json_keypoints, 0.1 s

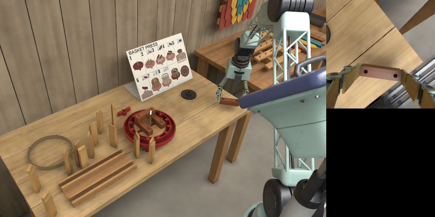R 640 -519 69, 1 0 -100, -74 -67 -1, 111. Base. Camera -66 687 1096, 55 -53 -64, -66 -75 6
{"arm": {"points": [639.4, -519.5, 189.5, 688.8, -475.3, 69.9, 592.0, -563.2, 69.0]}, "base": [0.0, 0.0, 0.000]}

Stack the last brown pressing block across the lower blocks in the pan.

{"arm": {"points": [648.6, -464.2, 209.5, 689.5, -419.4, 89.6, 607.4, -508.2, 89.4]}}
